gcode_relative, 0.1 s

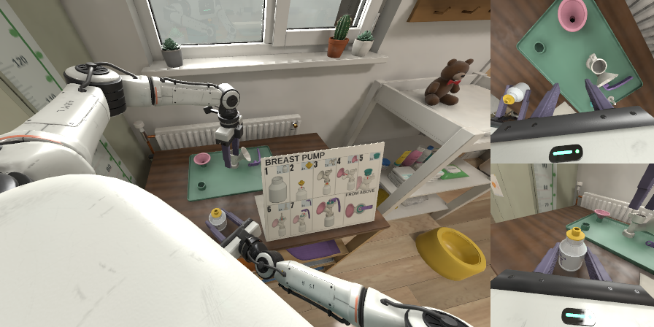R 304 316 32, 13 93 -36, 99 -13 0, 59. L 498 403 134, 0 0 -100, 96 29 0, 65. Base. Head 38 46. Camera 133 50 627, 55 43 -72, 62 -79 0

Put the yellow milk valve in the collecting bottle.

T1 G91 G1 X0.0 Y0.0 Z0.0 A0.0 B0.0 C0.0 S48.8
T2 G91 G1 X5.4 Y4.3 Z0.0 A0.0 B0.0 C2.1 S64.7
